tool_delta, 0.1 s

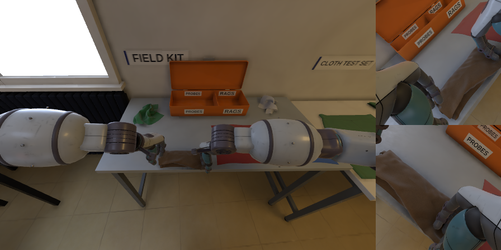R 89 598 320, 3 95 -31, -13 31 94, 30, tips 21 33 153, 30 83 154, 6 83 154. L -140 535 329, -3 100 -9, -34 -9 -93, 30, tips 22 -33 153, 30 -84 154, 6 -84 155. Base. Head 0 45. Camera 1446, 0 71 71, 100 0 0

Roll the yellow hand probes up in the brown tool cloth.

R500498501500500500501t500500500i500500500m500499500 L500500500t500500500i500500500m500500500 B500500500
